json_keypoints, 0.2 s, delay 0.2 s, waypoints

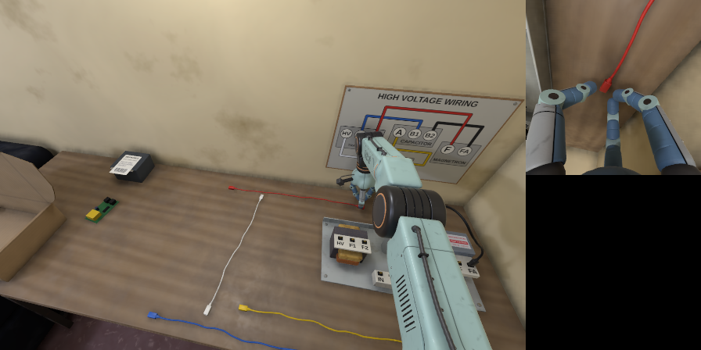R 675 -129 38, -5 -18 -98, 96 -29 1, 19, tips 0 -36 147, 7 4 146, -8 4 147. Base. Head 3 44. Camera 54 214 744, 72 4 -70, 5 -100 0
{"arm": {"points": [680.3, -107.7, 155.6, 656.0, -123.2, 37.5, 693.3, -134.5, 37.7], "thumb": [0.0, -35.6, 146.8], "index": [7.4, 3.5, 146.2], "middle": [-7.7, 3.8, 146.7]}, "base": [0.0, 0.0, 0.000], "head": [0.053, 0.769]}

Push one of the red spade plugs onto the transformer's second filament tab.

{"arm": {"points": [680.2, -105.9, 137.3, 656.1, -123.0, 19.3, 693.3, -134.6, 19.9], "index": [7.1, 3.7, 146.1], "middle": [-7.3, 3.8, 146.4]}, "base": [0.2, -0.8, 0.001], "head": [0.055, 0.771]}
